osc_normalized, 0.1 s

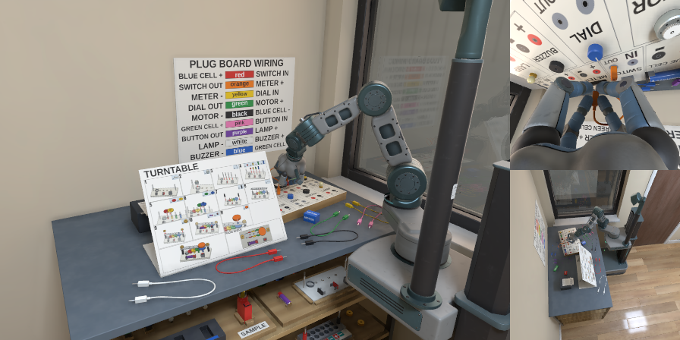R 634 48 100, 56 -25 -79, 78 49 39, 17, tips 0 -18 157, 18 0 158, 0 18 157, -17 0 156. Base. Camera -467 866 610, 81 -49 -33, -51 -86 2

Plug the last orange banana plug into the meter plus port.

[-0.001, -0.002, -0.033, 0.000, 0.000, 0.000, 0.98, 0.000, 0.000, 0.000, 0.000, 0.000, 0.000, 0.000, 0.000, 0.000, 0.000, 0.000, 0.000, 0.000, 0.000, 0.000]
